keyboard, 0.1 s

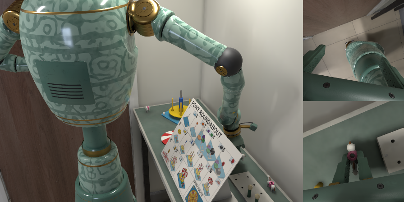R 335 814 1054, 26 96 2, 11 -1 -99, 17. L -413 689 1368, 7 98 20, 95 0 -31, 110. Base. Camera 866, -2 46 89, 100 4 0

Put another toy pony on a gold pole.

R> d1 r1 w3 e6 x8
